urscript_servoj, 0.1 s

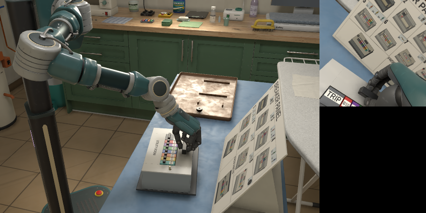R joints 90 124 -116 114 -127 39 -136, 255 -564 94, -5 3 -100, 81 -58 -5, 9, tips 15 33 124, 24 57 125, 6 57 125, -10 42 56, -22 41 51. Torso joints 796. Base. Camera -200 -1265 695, 41 78 -48, 88 -47 -1
servoj([1.5759, 2.1660, -2.0262, 1.9892, -2.2115, 0.6754, -2.3764])
rq_move(231)
set_thumb([0.015, 0.033, 0.124])
set_index([0.024, 0.057, 0.125])
set_middle([0.006, 0.057, 0.125])
set_ring([-0.010, 0.042, 0.056])
set_little([-0.022, 0.041, 0.051])
set_torso([0.796])
set_base([0.000, 0.000, 0.0000])

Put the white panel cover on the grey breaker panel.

servoj([1.5655, 2.1680, -2.0037, 1.9976, -2.1965, 0.6875, -2.3829])
set_thumb([0.015, 0.032, 0.124])
set_index([0.024, 0.058, 0.125])
set_middle([0.006, 0.058, 0.125])
set_little([-0.021, 0.041, 0.051])
set_base([0.000, 0.000, -0.0001])
